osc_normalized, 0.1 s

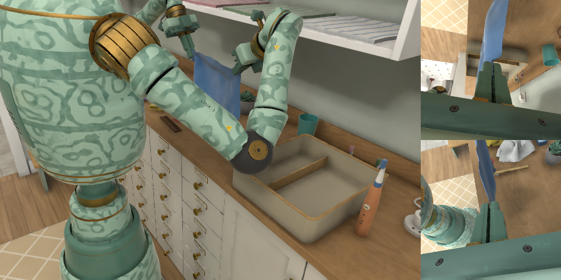R 384 -182 325, 6 75 -66, 100 -4 4, 2. L 386 56 316, 8 -55 -83, 100 3 7, 2. Base. Camera -200 -851 600, 52 70 -49, 81 -58 3

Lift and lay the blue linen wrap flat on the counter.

[-0.049, 0.008, -0.001, 0.049, 0.008, 0.009, 1.00, -0.054, 0.003, -0.004, 0.082, 0.017, 0.010, 0.96, 0.000, 0.000, 0.000]
